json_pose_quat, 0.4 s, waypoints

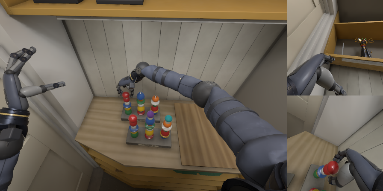R 677 -53 217, -1 0 -100, 57 82 -1, 50, tips 14 14 124, 24 79 125, 6 79 125, -10 40 64, -21 39 59. L 517 182 554, 72 -69 -3, -41 -39 -82, 96, tips 15 12 123, 21 -106 124, 4 -106 125, -13 -107 122, -28 -104 102. Camera 127 -20 788, 66 -17 -73, -25 -97 0
{"right": {"position": [0.677, -0.053, 0.217], "rotation": [0.003, -0.297, -0.955, 0.002], "gripper": 0.050, "thumb": [0.014, 0.014, 0.124], "index": [0.024, 0.079, 0.125], "middle": [0.006, 0.079, 0.125], "ring": [-0.010, 0.040, 0.064], "little": [-0.021, 0.039, 0.059]}, "left": {"position": [0.517, 0.182, 0.554], "rotation": [0.072, -0.466, 0.548, -0.691], "gripper": 0.096, "thumb": [0.015, 0.012, 0.123], "index": [0.021, -0.106, 0.124], "middle": [0.004, -0.106, 0.125], "ring": [-0.013, -0.107, 0.122], "little": [-0.028, -0.104, 0.102]}}

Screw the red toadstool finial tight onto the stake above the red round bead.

{"right": {"position": [0.677, -0.051, 0.217], "rotation": [0.001, -0.114, -0.993, 0.002], "thumb": [0.015, 0.014, 0.124], "ring": [-0.010, 0.040, 0.066], "little": [-0.021, 0.039, 0.060]}, "left": {"position": [0.517, 0.183, 0.554]}}
